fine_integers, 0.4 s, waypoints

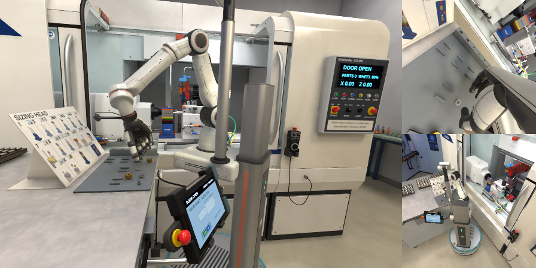R 265 321 971, -37 7 -93, 53 -80 -27, 28, tips 23 32 164, 23 100 159, 9 61 106, -14 57 94, -30 55 85. Base. Camera -393 911 1273, 49 -85 -20, -86 -51 4
26520,32101,97098,-27744,-8989,5051,2750,2315,3184,16354,2339,9985,15946,851,6144,10571,-1398,5671,9406,-3027,5540,8474,0,0,0

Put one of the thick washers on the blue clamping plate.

25945,32792,95563,-29268,-9954,1926,2016,2428,3927,15399,2396,9499,15557,849,6147,10486,-1394,5679,9288,-2947,5539,8499,1,-4,-2
